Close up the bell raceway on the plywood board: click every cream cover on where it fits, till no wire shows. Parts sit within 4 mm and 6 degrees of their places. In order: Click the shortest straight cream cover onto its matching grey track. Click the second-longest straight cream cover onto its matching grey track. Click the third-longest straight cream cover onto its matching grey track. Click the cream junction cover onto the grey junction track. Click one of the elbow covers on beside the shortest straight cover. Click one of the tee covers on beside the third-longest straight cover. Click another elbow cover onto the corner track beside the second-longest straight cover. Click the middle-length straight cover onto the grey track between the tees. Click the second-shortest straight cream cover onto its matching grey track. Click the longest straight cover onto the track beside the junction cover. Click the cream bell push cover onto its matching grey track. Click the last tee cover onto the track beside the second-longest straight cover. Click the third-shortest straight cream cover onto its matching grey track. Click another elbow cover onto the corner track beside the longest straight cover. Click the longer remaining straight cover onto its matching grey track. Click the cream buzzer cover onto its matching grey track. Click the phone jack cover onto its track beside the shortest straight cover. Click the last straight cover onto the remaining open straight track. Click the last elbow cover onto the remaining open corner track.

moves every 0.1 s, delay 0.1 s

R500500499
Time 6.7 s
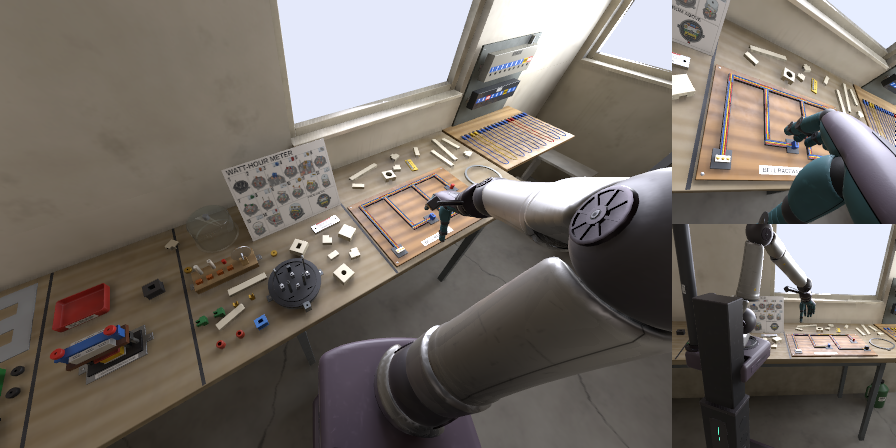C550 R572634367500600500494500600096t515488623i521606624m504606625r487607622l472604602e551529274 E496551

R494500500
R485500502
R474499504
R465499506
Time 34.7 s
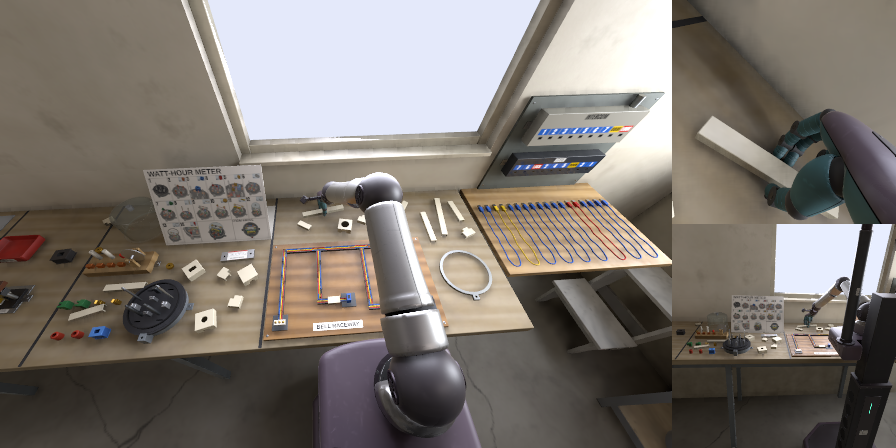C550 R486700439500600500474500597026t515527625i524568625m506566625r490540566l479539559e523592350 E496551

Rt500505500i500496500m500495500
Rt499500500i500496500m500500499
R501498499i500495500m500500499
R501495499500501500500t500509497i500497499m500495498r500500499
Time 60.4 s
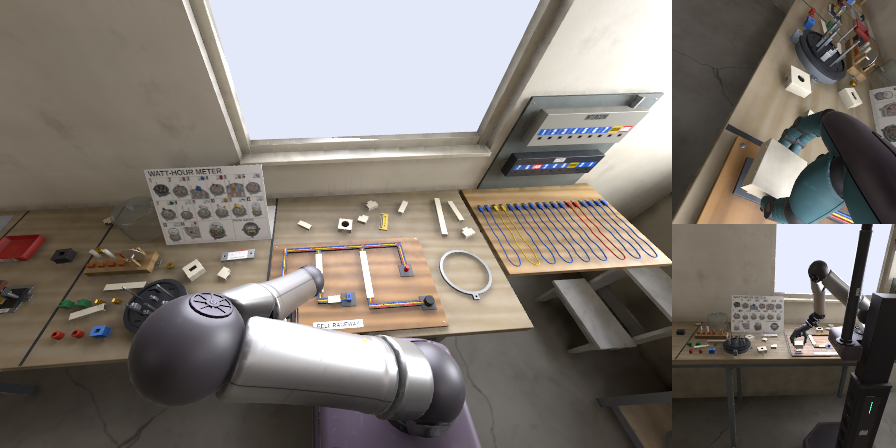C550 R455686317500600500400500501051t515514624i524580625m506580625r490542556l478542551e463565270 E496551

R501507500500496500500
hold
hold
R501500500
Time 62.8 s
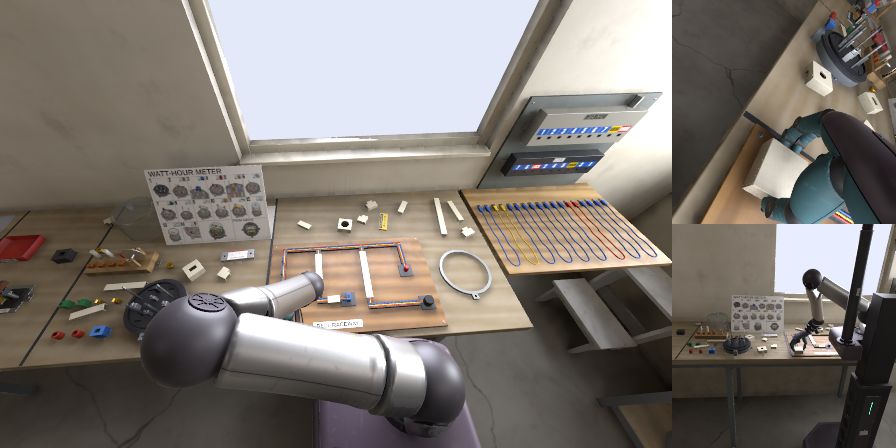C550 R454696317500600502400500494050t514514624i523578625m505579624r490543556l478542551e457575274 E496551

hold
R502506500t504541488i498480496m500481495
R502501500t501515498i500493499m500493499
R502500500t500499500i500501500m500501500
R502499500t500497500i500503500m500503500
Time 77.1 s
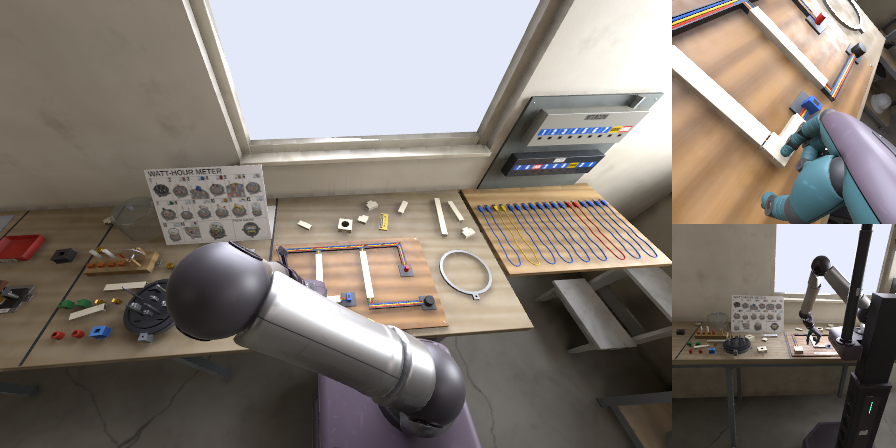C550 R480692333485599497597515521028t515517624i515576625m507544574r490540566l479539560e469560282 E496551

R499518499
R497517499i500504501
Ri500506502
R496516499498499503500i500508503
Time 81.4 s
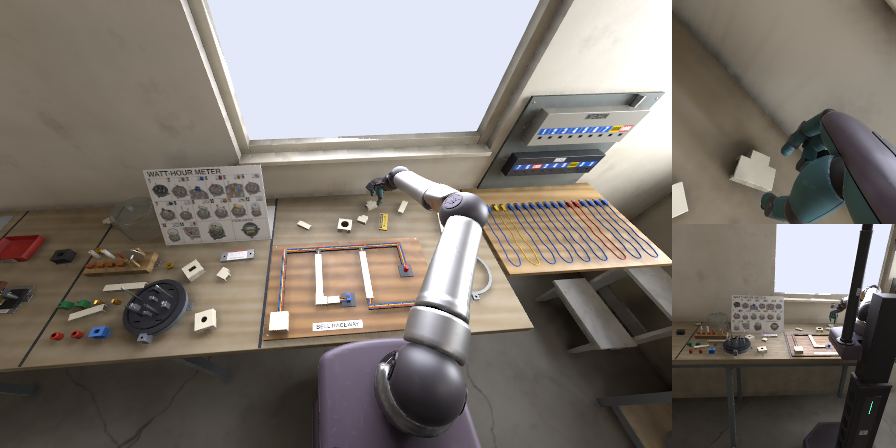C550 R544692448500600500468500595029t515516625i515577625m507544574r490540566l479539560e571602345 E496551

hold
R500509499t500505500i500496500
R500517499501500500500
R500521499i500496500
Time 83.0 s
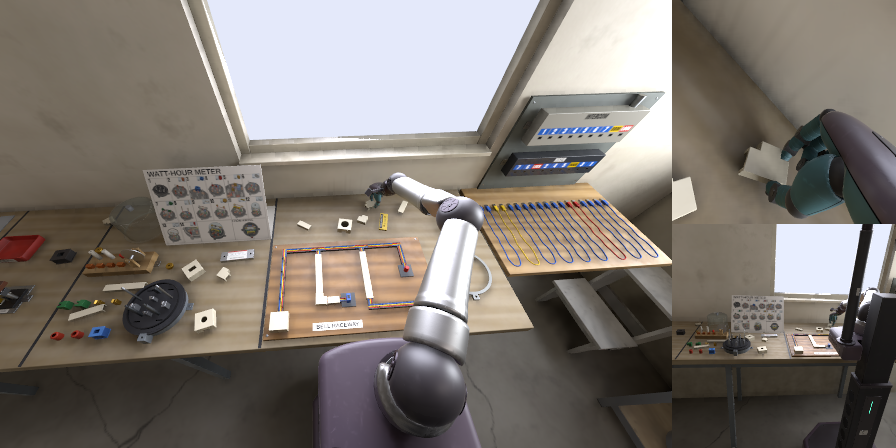C550 R543697448500600500466500594011t516530624i515566625m507544572r490540564l479539558e571606345 E496551

R478483478501473501500m500500497r500500497
R471487471501465501500t501520493m500500497l500500497
R466488467501460502500m500500497r500500497l500500498
R464487466501457503500
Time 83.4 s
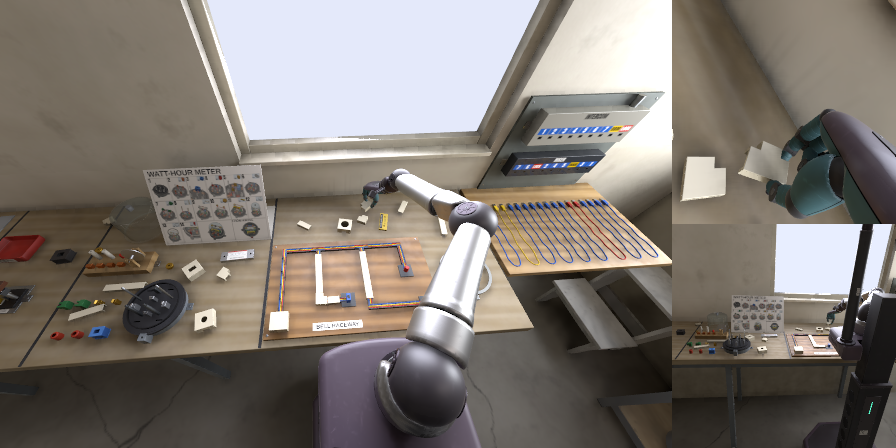C550 R536692441499600501437499578010t516530624i515566625m507544568r490540561l479539555e578606342 E496551

R464488465501456503500m500500497r500501497l500501498e504522498
R463489465501456503500e496520503
R463490464500456503500m500500497l500501498e487516507
R463491464500456503500e479514512
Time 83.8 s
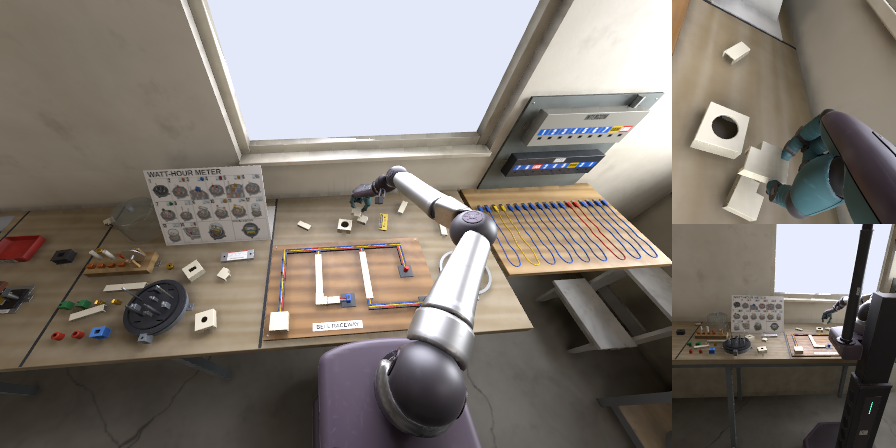C550 R523688429496600502407495535010t516530624i515566625m507544565r490541558l479540552e580613341 E496551

R462492464499456502500m500501498r500501499l500501499e472510514
R462493464499456502500e467508515
R462494464499456502500e462506516
R462496464498457502500r499501499l500501499e456507518
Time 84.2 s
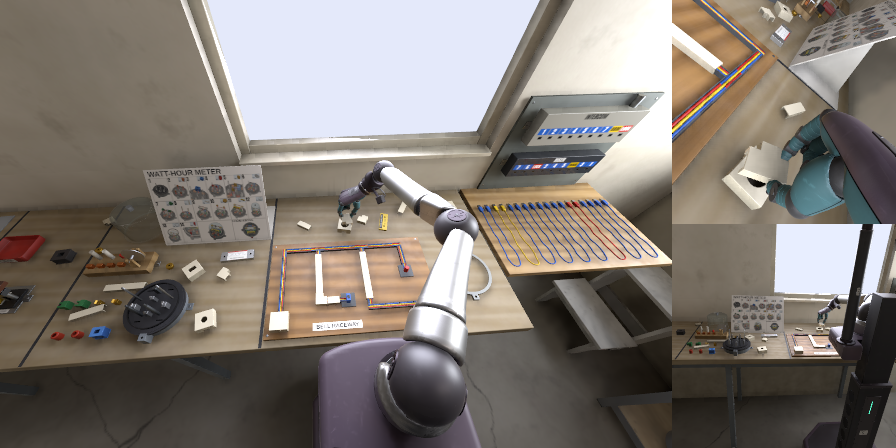C550 R510685417493600499402493483011t516530624i515566625m507545563r490542557l478541551e573616345 E496551

R462496464498457502500e453507517
R462497464498457502500
R462498464498456501500
R462499464498456501500
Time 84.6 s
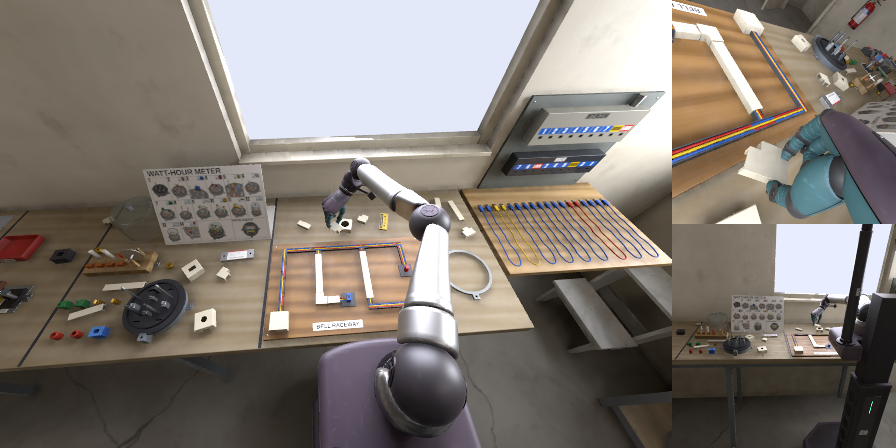C550 R496683404493599493424490436011t516530624i515566625m507545563r490542556l478542551e559617350 E496551

R462500465497457501500
R464503466497458500500
R468507469498461500500
R477514477498467500500
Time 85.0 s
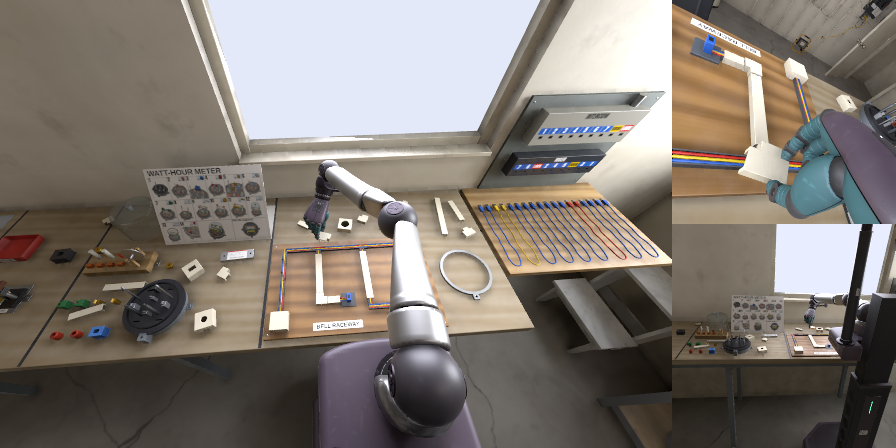C550 R483684392497599488467487406011t516530624i515566625m507545563r490542556l478542550e539618354 E496551

R487519486499475500500
R495515493499486500500
hold
hold
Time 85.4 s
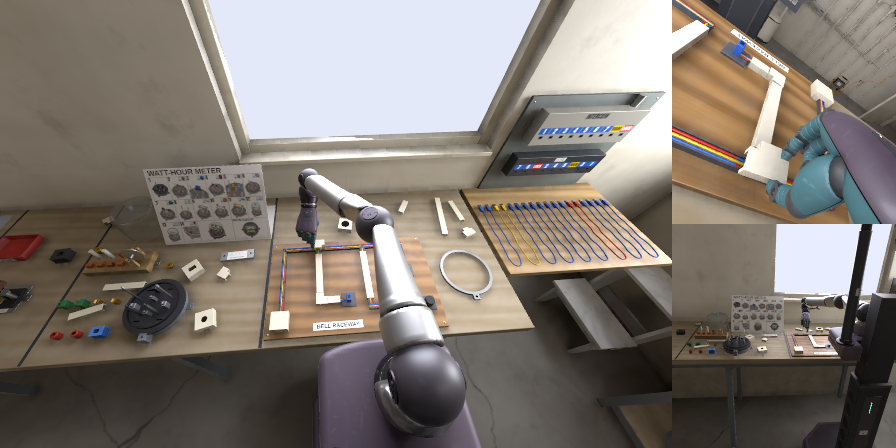C550 R479690388501599486494486401011t516530624i515566625m507545563r490542556l478542550e525621353 E496551

hold
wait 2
R502500499
hold
hold
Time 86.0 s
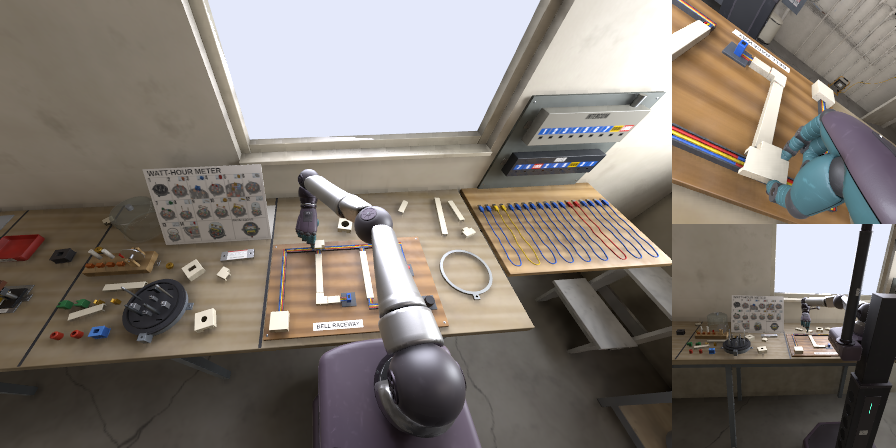C550 R478690388501599486494486401011t516530624i515566625m507545563r490542556l478542550e524621353 E496551

R502499499500499500500
hold
hold
hold
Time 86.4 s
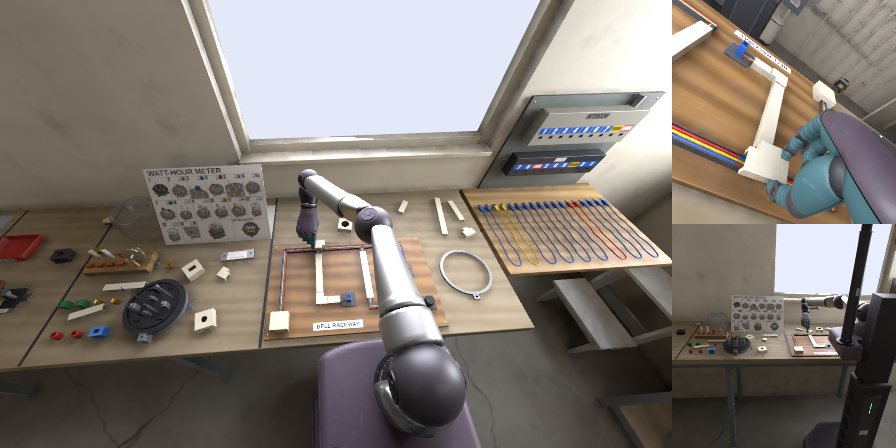C550 R479690388501599486495486401011t516530624i515566625m507545563r490542556l478542550e524622353 E496551

R500500498500503497500
R499502498499505494500
R499506498499504494500
R500508498t502520494r500501500
R501508498
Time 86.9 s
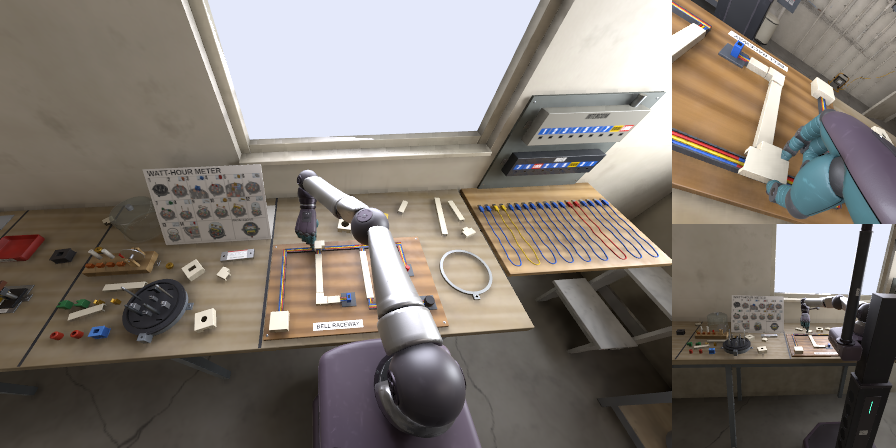C550 R478691388505599484490485402011t516530624i515566625m507545563r490542556l478542550e521623352 E496551

R502506498
R502504497
R501501495
R501500495
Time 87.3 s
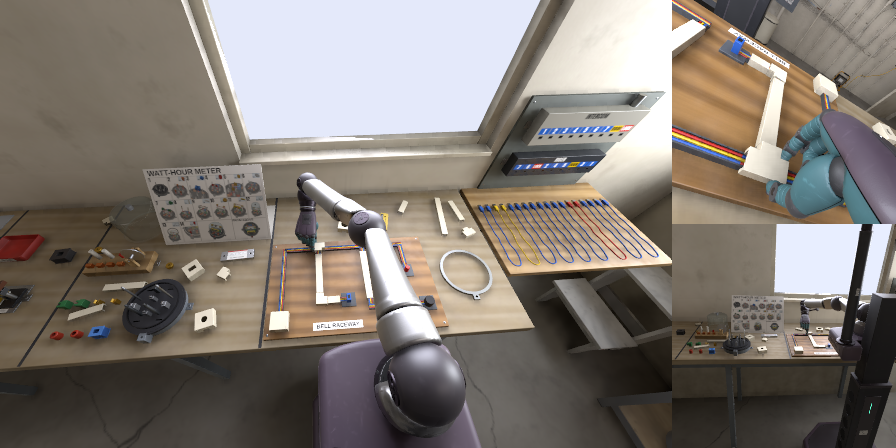C550 R478694387506599484490485402011t516530624i515566625m507545563r490543556l478542550e520624352 E496551

R501500495
R501500496504500501500
R501500496508500501500e523491504
R502501496509500501500
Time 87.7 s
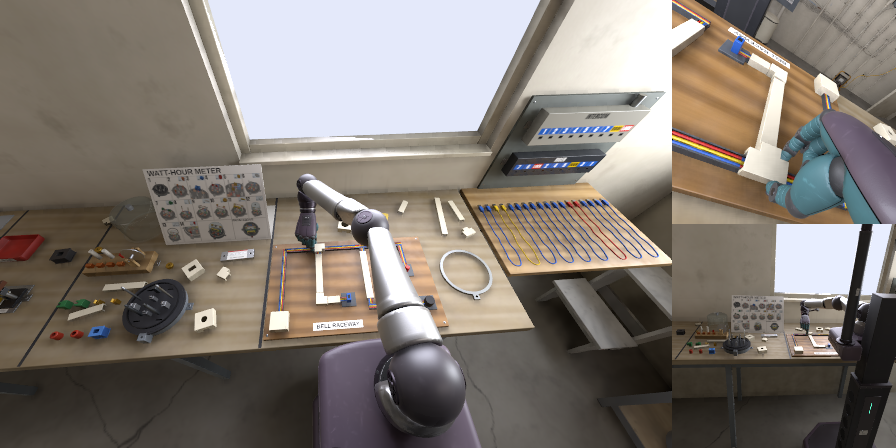C550 R478694386506599486490486401011t516530624i515566625m507545563r490543556l478542550e523623352 E496551

R502502496509501501500
R501505497507501501500
R501507498505500501500
R501506499
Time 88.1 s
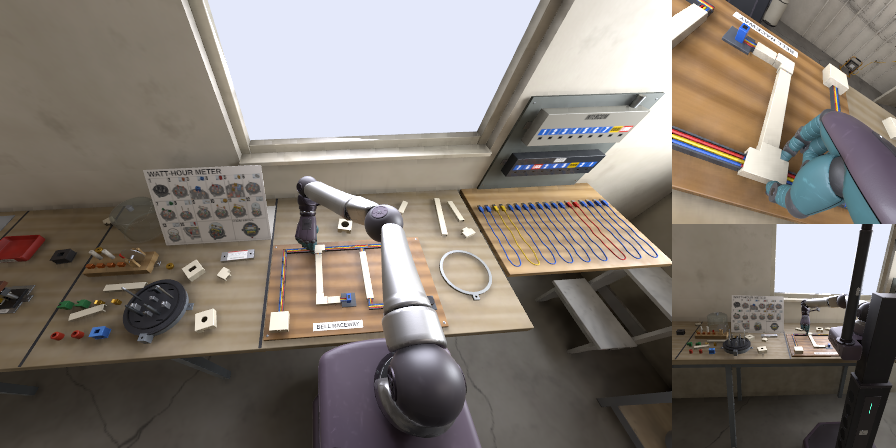C550 R478696386505600496489497401011t515529624i515565625m507545563r490543556l478542550e531620354 E496551

R501504499
hold
hold
hold
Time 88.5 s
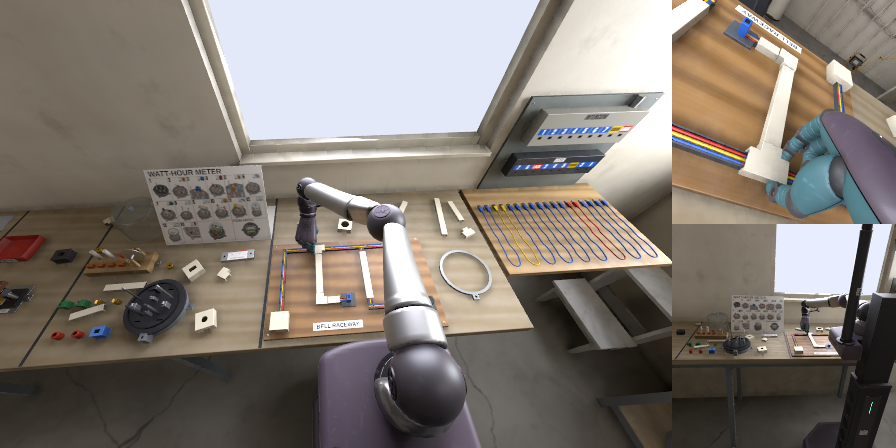C550 R478697386505600498490499401011t515530624i515565625m507545563r490543556l478542550e532620354 E496551

R501501499t501511497i501490497
R501499499t499500500i500499500
R501498499t500498500i500502500
R501498499t500496500i500504500
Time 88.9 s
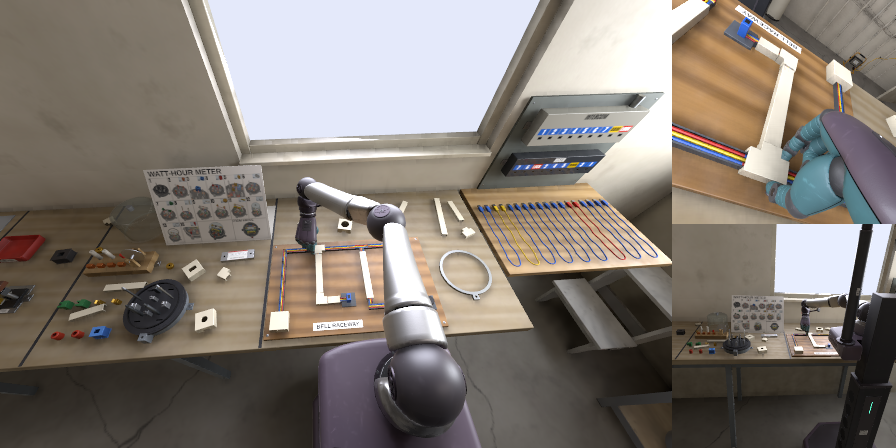C550 R478697386505600498490499401012t515529624i515566625m507545563r490543556l478542550e532620354 E496551

R501492499t500488500i500511500m500499503r500499502l500499501
R501486499t500488500i500512500m500499506r500500504l501498505
R501483499t500492500i500506500r500498506l500498504
R502485500501500500500t500498500m499500506r500499503l501498506
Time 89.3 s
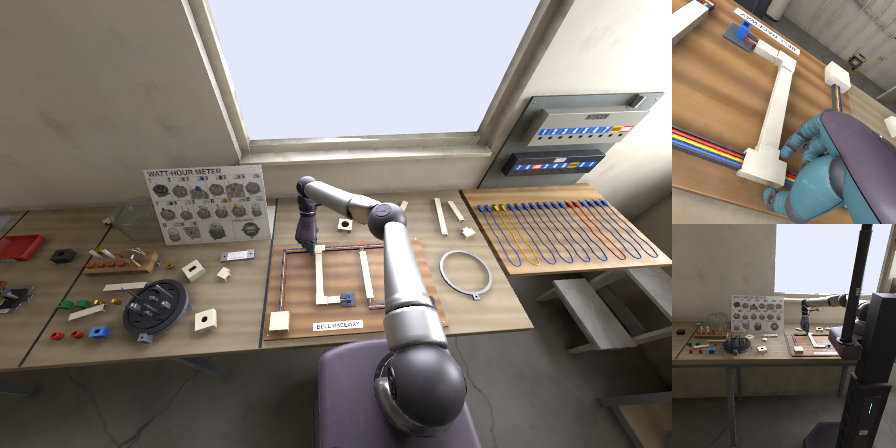C550 R478695386505600498490499401026t515519625i515576625m507544566r490542558l478541552e533619354 E496551

R506490505505500501500m499500506r500497504
R511494511509500502500r500498503l501500504
R515497515513500503500r500499503l501500502
R514498516513500503500r500500502l500500502
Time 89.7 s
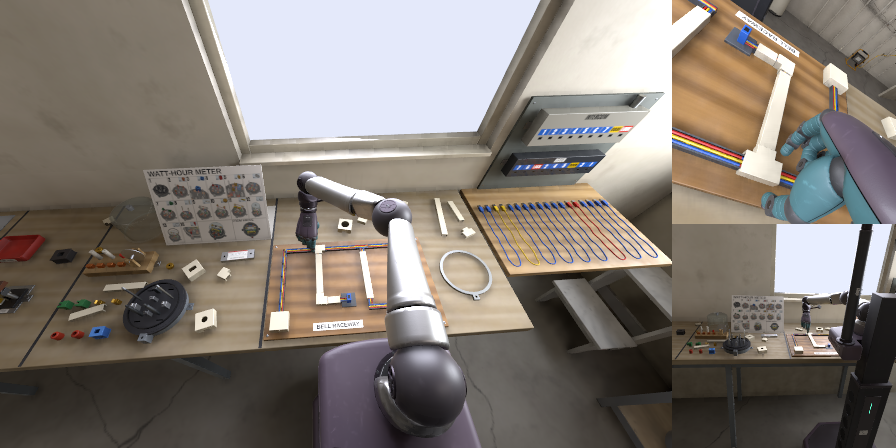C550 R480691388504600503490504401028t515517625i515577625m506544573r490540563l479539558e536615354 E496551

R510498511510500502500l500500501
Rr500501501
hold
hold
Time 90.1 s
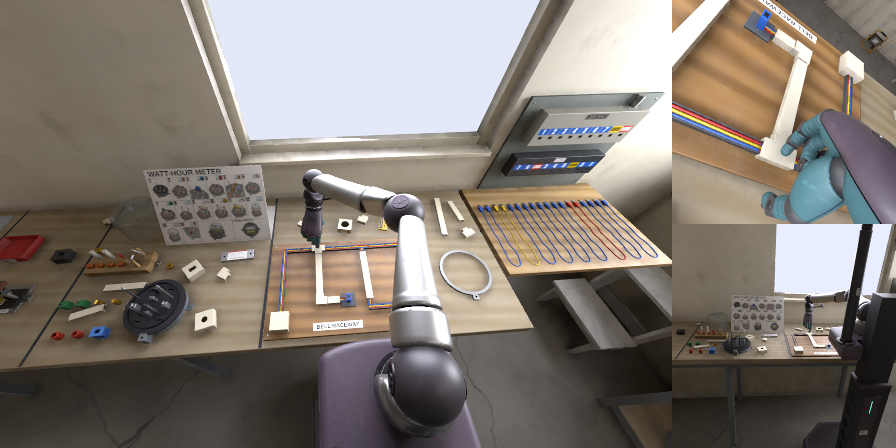C550 R483690393502599515490516402028t515517625i515577625m506544574r490540565l478539560e542611354 E496551

R501502499r500500501
R501506499
R501511499
R501513499e498513501
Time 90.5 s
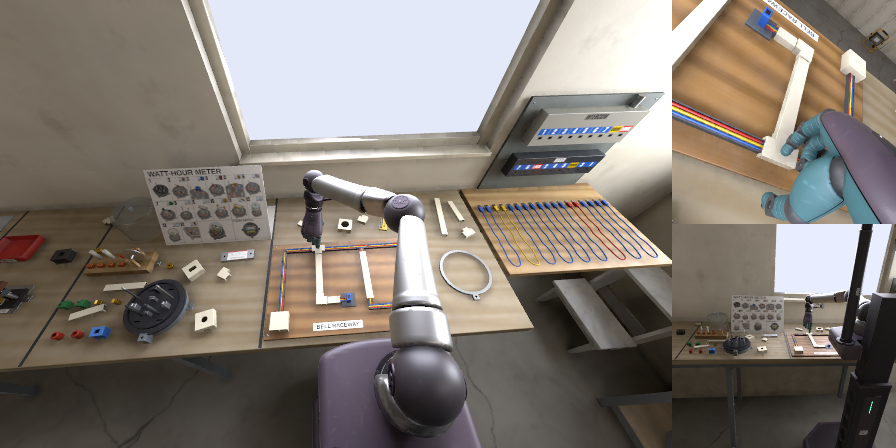C550 R483692393502599516490516402028t515517625i515577625m506544574r490540566l478539560e542611354 E496551

R501517499e497514501
R502521501
R501520501i500503502
R502519502
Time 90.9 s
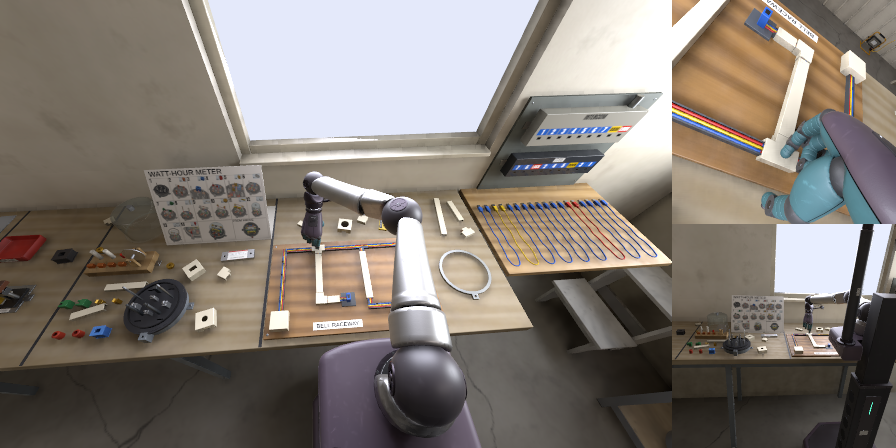C550 R483693393501599514490514402026t515517625i515573623m506544574r490540566l478539560e541614355 E496551

Ri500506504
Ri499508504
Ri499509504
R502517504t500499500i499512503
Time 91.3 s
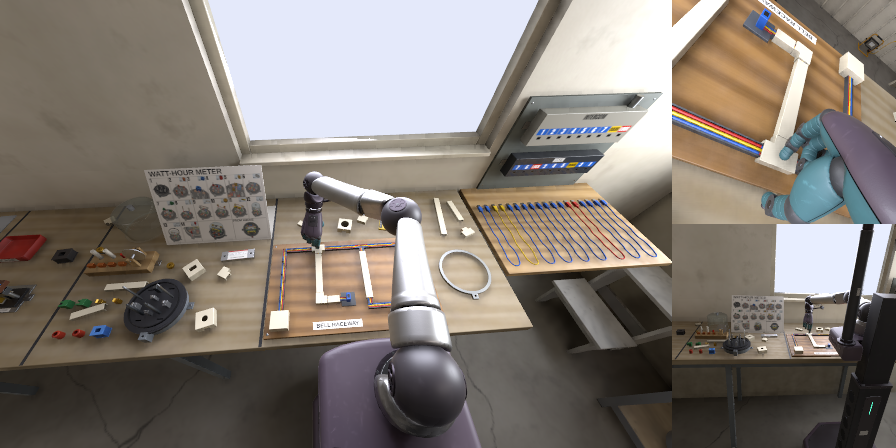C550 R483693393501599513490513401025t515517625i515571624m506544574r490540566l478539560e540614355 E496551

R502508504i499514503
R502497504i500515502
R502489503503502499500i500514501
R503483501502506500500i500512500
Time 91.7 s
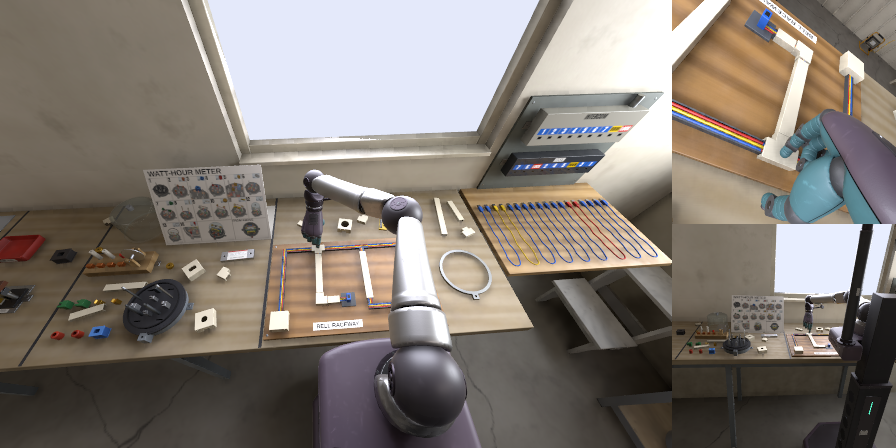C550 R483691393502599514489514402029t515516625i515577627m506544574r490540566l478539560e541613354 E496551

R506481502501514500500i500503499
R511485506500523500500i500494499
R515493511499532500500i500492499e525501496
R518496514499538501500i500494499e531502495
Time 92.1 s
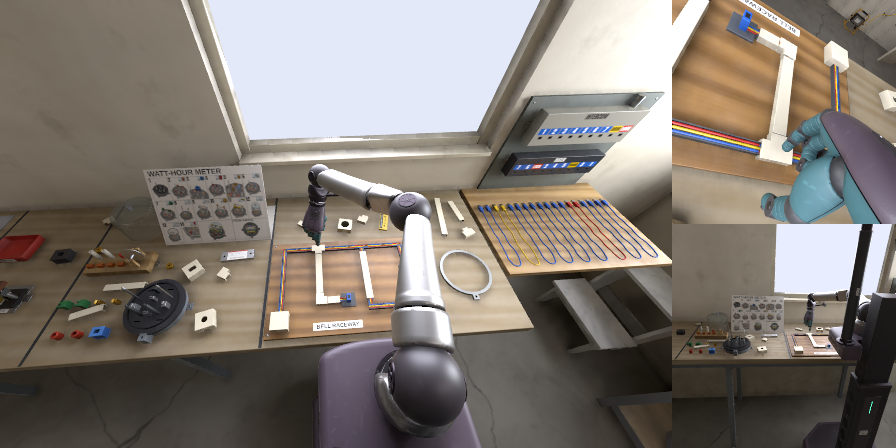C550 R486686395505599514471515405032t515516625i515582626m506544574r490540566l478539560e545609353 E496551

R520498515499542502500e536504494
R521499515499543502500
R522499516499543502500i500499500
R522499516499543502500
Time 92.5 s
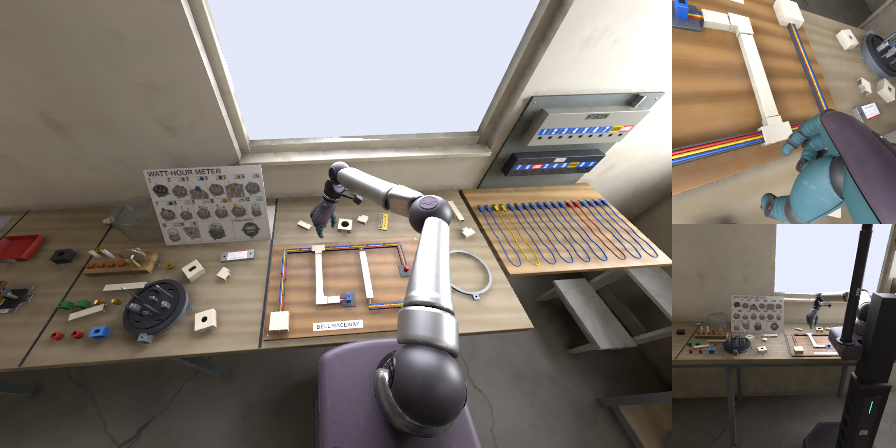C550 R492686400509599509428513431030t515516625i515578625m506544574r490540566l478539560e557610351 E496551

R522499516499543502500
R521499516499543502500
R521500516500543502500e532491485
R521500515500543502500e529488485
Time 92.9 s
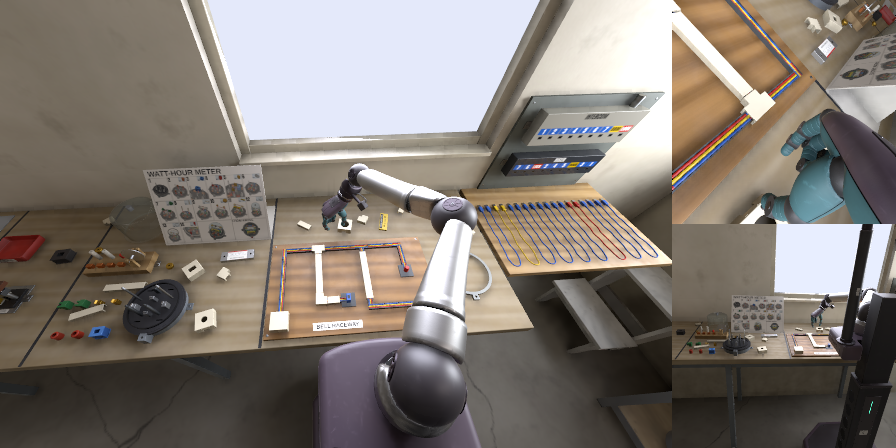C550 R500686406510599502403510477030t515516625i515577625m506544574r490540566l478539560e569607347 E496551

R522499515501543503500e527486485
R522499515501543503500
R521499515501543502500
R521499515501544502500
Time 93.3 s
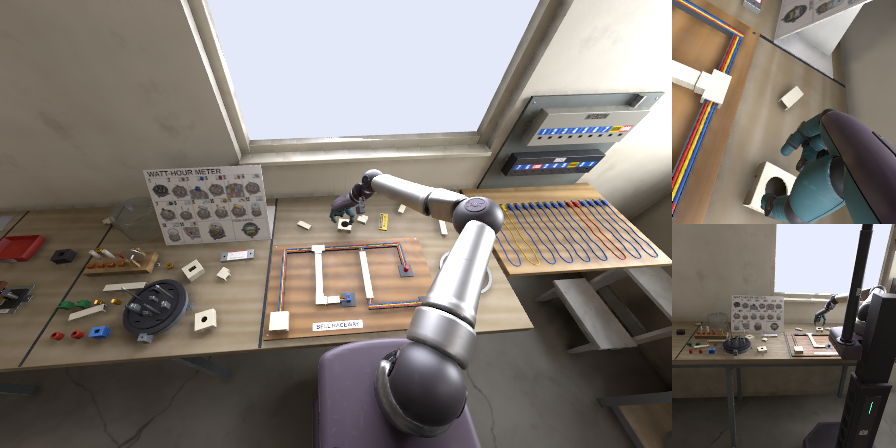C550 R507686411507600498404507529030t515516625i515577625m506544574r490540566l478539560e578602341 E496551

R521500515501544502500
R521500515502543502500
R520501515502543501500
R520501515502543501500
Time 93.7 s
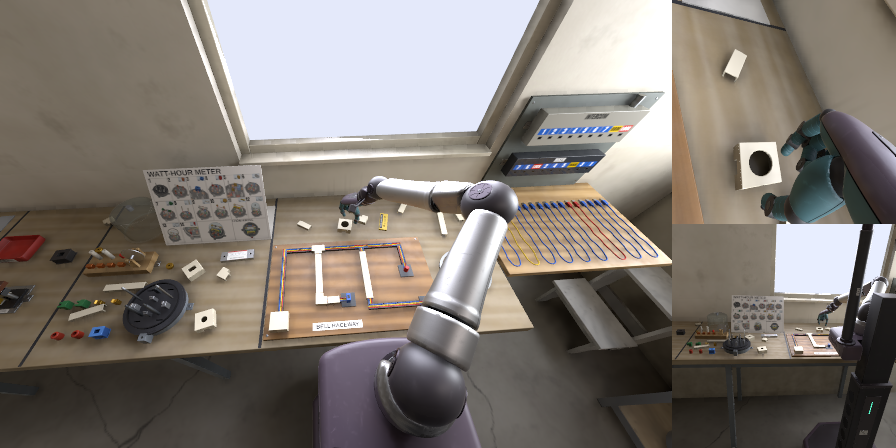C550 R514686417503600496432505573030t515516625i515577625m506544574r490540566l478539560e577588339 E496551

R521502515502544501500
R521502515503544501500
R520503515503543500500
R518504514503541499500
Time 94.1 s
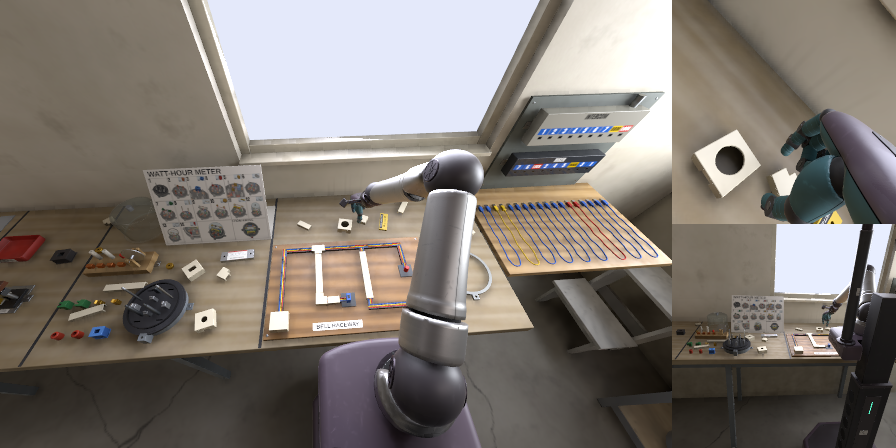C550 R522688422500600496478504598030t515516625i515577625m506544574r490540566l478539560e553571340 E496551

R514507511503536499500
R508509507503529499500
R504507504502518499500
R501504501
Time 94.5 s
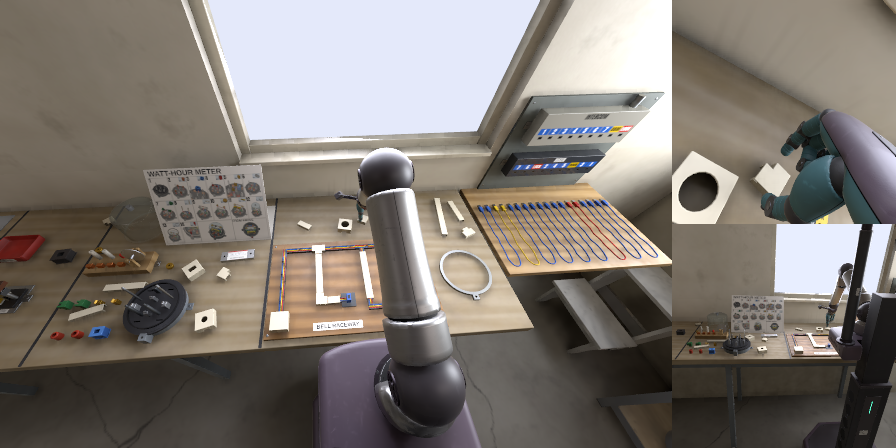C550 R527691426499600500519500598030t515516625i515577625m506544574r490540566l478539560e522571341 E496551

R501502499500503499500
hold
hold
R500510498t500505500i500495500
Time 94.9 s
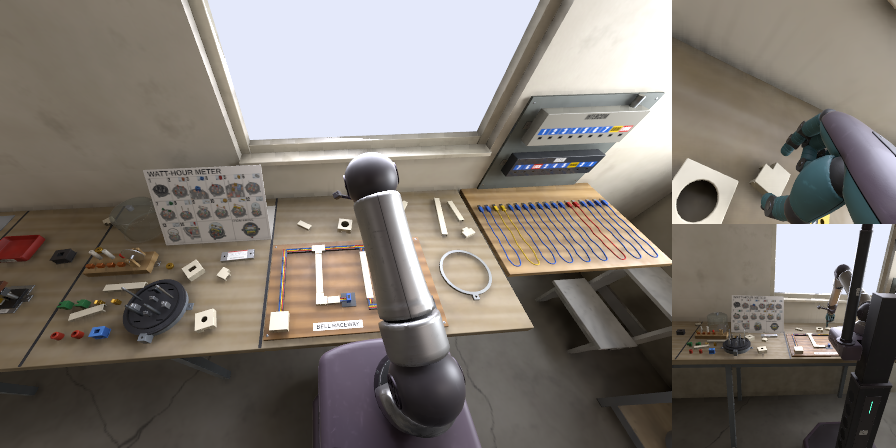C550 R527692426500600500524500597030t515516625i515577625m506544574r490540566l478539560e516573341 E496551

R500519498
R500523498t500505500i500495500
R500518499t500505500i500495500
R501510499t500505500i500495500
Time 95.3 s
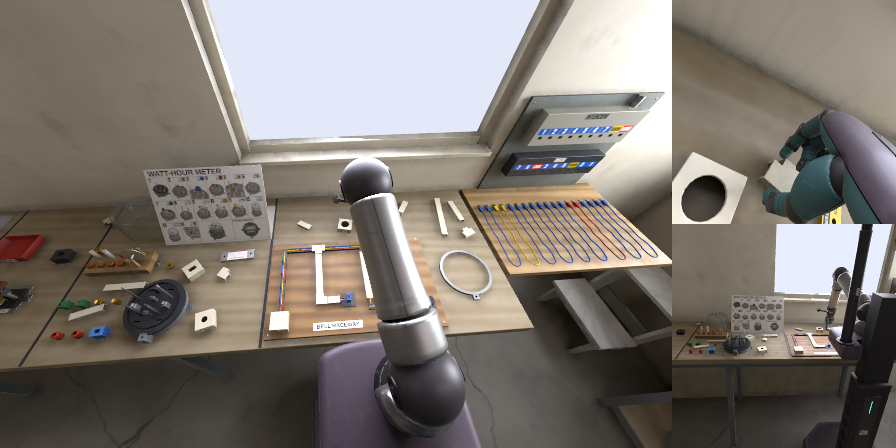C550 R526698426500600500524500597023t515521625i515573625m506544574r490540566l478539560e514577342 E496551

R501504499t500505500i500495500
Rt500505500i500495500
Rt500505500i500495500
Rt500506500i500495500
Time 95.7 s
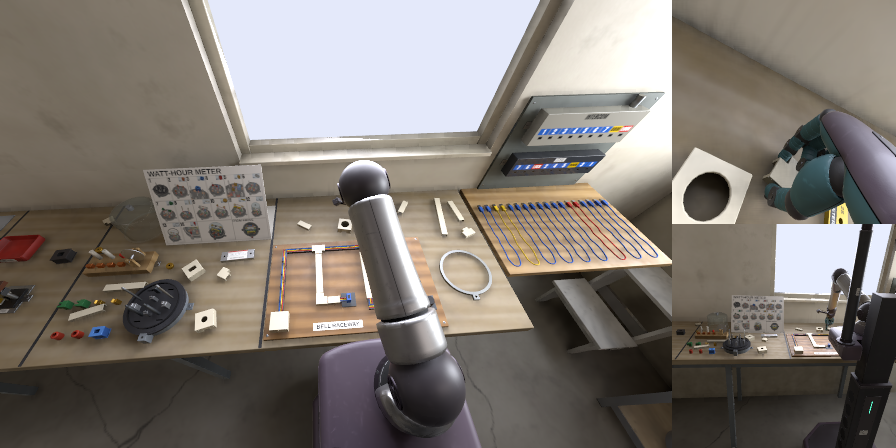C550 R527700426500600500524500597014t515526625i515567626m506544574r490540566l478539560e513579343 E496551

Rt500504499i500496499
R501498499t500512496i501488496m500500498r500500498l500500498
R501495499500501500500t502519493i503481493m500500497r500500497l501500497
R501484497500503500500t502522493i503479493
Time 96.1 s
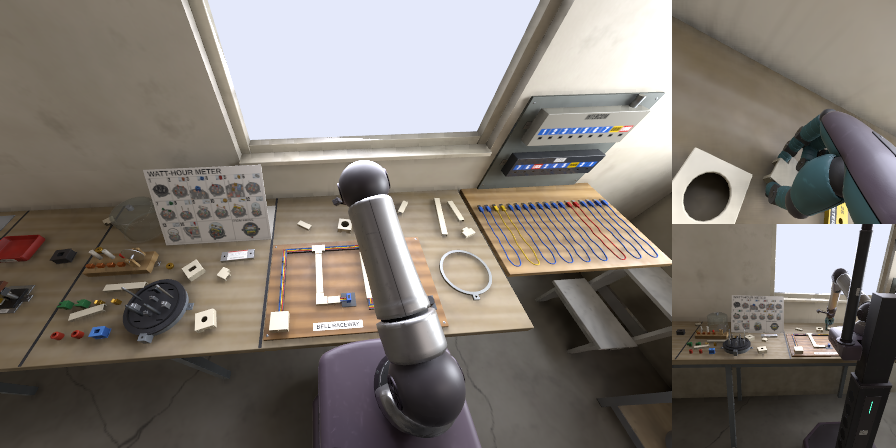C550 R527699426500600500524500597012t515528624i515565625m506544573r490540565l478539559e513579343 E496551

R500473492501506500500t502522493m500500497r500500497l501501497
R500466475501511500500m500500497r500500497
R501466457502517501500m500500497l501500498
R501472439502522501500m500500497r500500497l500500498
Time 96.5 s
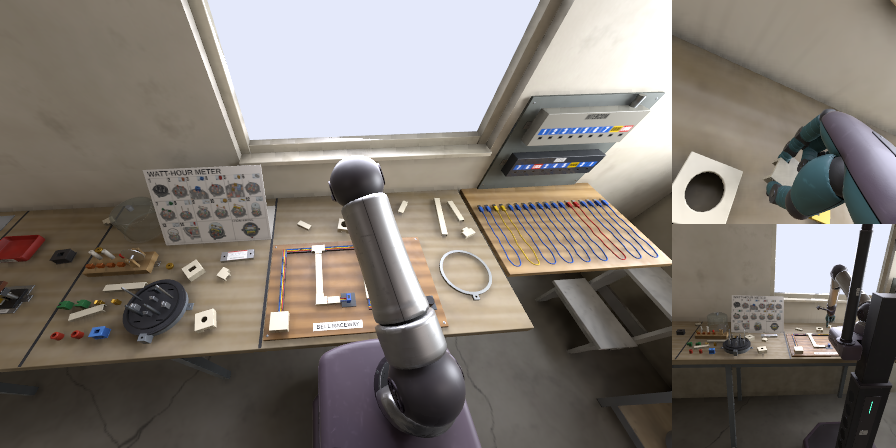C550 R526691421500600501532499595011t515529624i515565625m506544569r490540562l479540555e509573339 E496551

R502480427503525500500
R502489421503526500500m500500497r500501497l500500498
R502494419503526500500
R503497419503526500500m500500497r500501498l500501498
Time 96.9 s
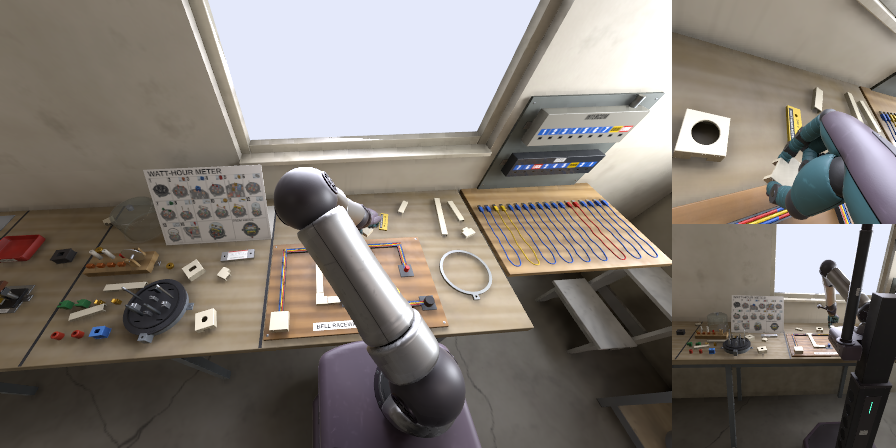C550 R526684397500600505558497581011t515529624i515565625m506544566r490540559l479540553e488567322 E496551

R503499419503526499500
R503499419503526499500e455512438
R502499419503526499500m500501499r499501499l500501499e462511436
R503500418502526498500e469511436
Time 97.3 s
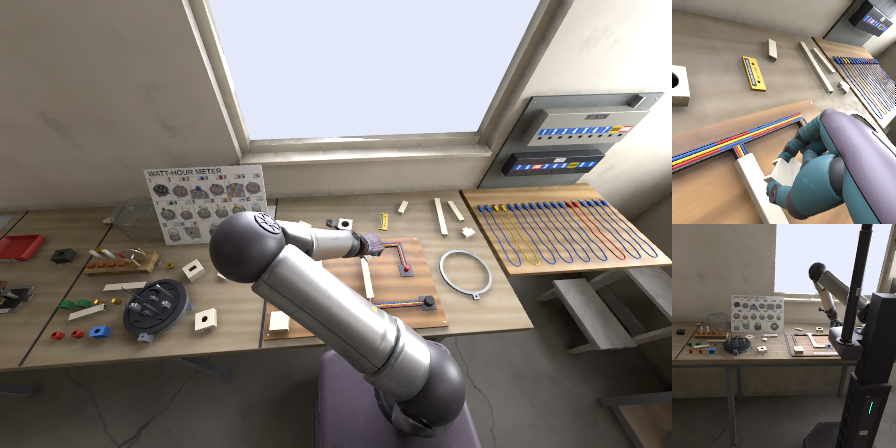C550 R527684369502600508580494559011t515529624i515565625m506544564r490541557l478541552e469569302 E496551

R503501420502526498500e475511436
R502504426502524498500r500502499e481511442
R502507435502522498500
R502514452501517499500
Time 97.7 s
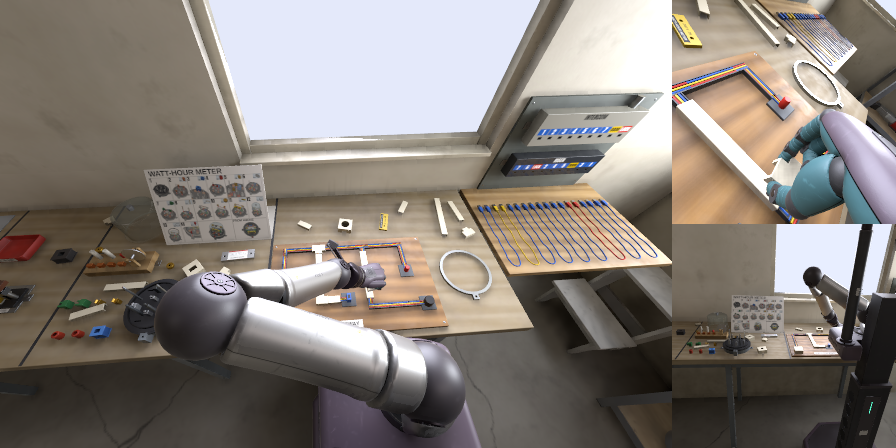C550 R527685342506599511594491532011t515529624i515565625m506545563r490543556l478542551e460573280 E496551

R502519469500513499500
R502516485
R501509494
hold
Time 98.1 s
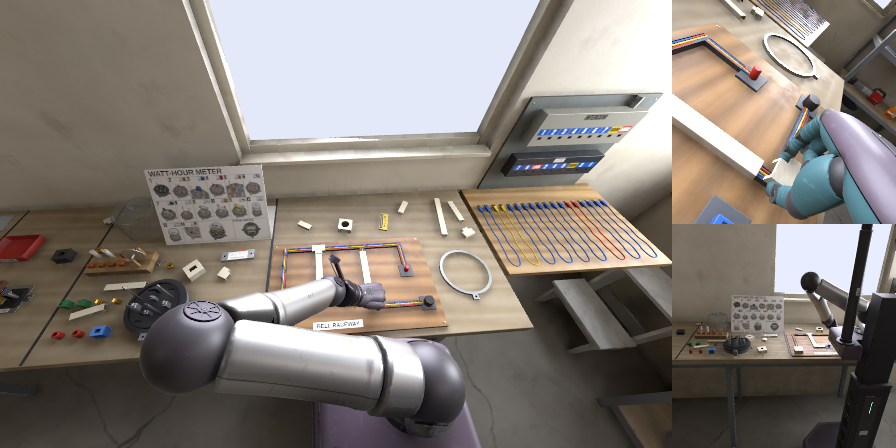C550 R528690332509599510598489519011t515529624i515565625m506545563r490543556l478542551e456578273 E496551

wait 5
R500499500
hold
hold
R501500500
hold
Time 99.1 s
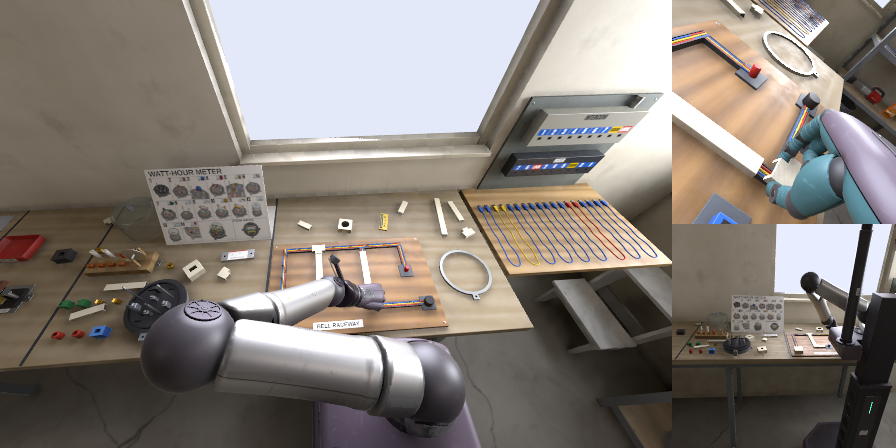C550 R527690332509599510598489518011t515529624i515565625m506545563r490543556l478542551e456579273 E496551

hold
R502505500
R502510500501499499500
R502511501
R502508501
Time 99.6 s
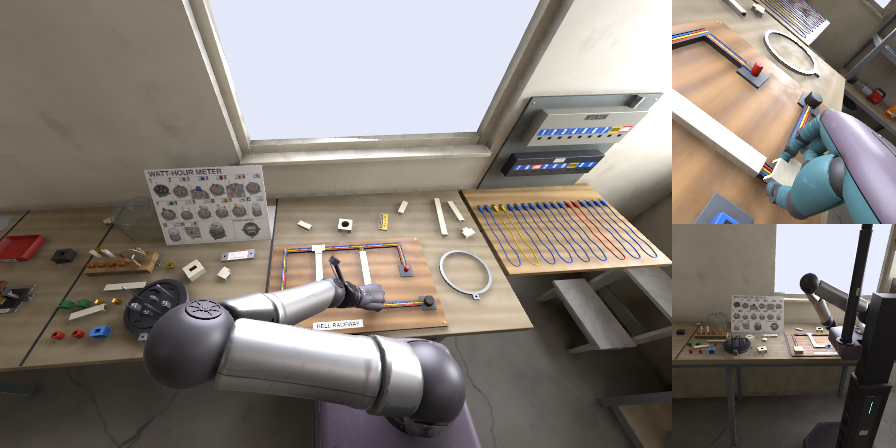C550 R527692332510599510598489519011t515529624i515565625m506545563r490543556l478542551e455580274 E496551

R503505501
R504502502
R504500503
R504500503500500501500
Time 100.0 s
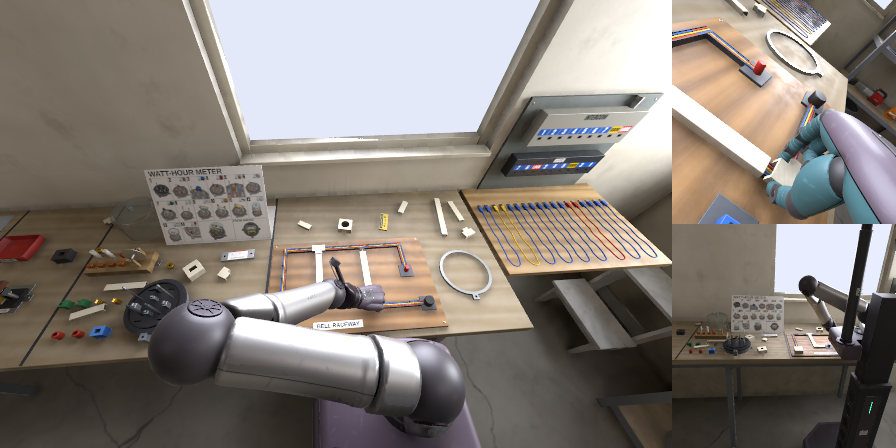C550 R528694333510599511597488519011t515529624i515565625m506545563r490543556l478542551e454583275 E496551

R504501502497500503500
R503502502494500505500
R503503502493500506500
R502504501493500506500
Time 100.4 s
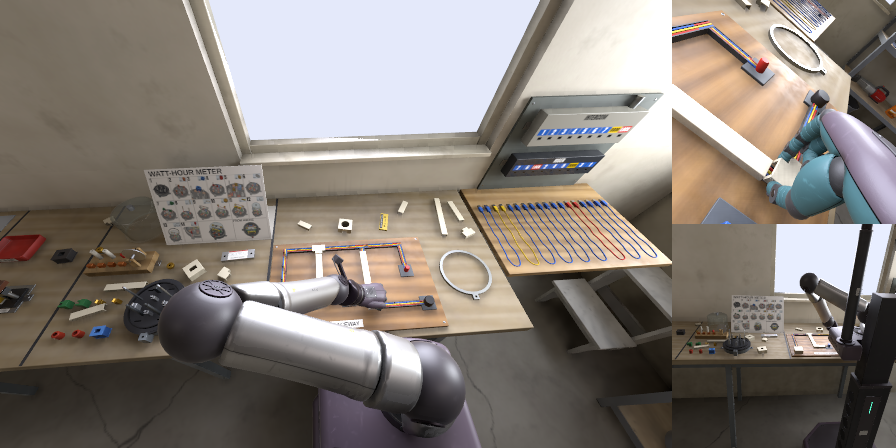C550 R529695334506600506598493520011t515529624i515565625m506545563r490543556l478542551e456581281 E496551

R501506500495500505500
R501507500497500503500
R501506500
hold
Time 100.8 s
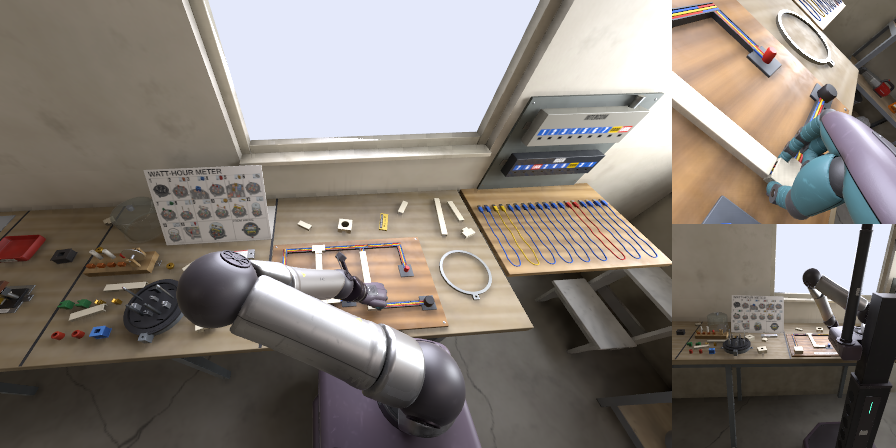C550 R529697334501600501598499520011t515529624i515565625m506545563r490543556l478542551e460576289 E496551

hold
R501500499t502516495i502484495
R501499499t501505499i501495499
Rt500499500i500501500
